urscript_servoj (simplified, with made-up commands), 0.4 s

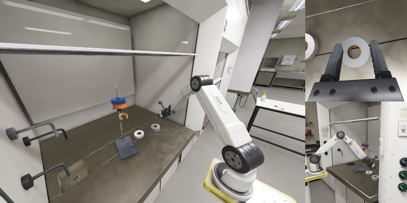R joints 28 44 98 117 20 48, 673 -233 995, 76 -6 -65, -10 -99 -3, 41. Camera 171 410 1483, 61 -69 -39, -75 -66 0
servoj([0.4858, 0.7640, 1.7126, 2.0386, 0.3470, 0.8431])
rq_move(99)

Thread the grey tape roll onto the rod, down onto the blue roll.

servoj([0.4934, 0.8556, 1.7142, 2.1947, 0.3007, 0.6776])
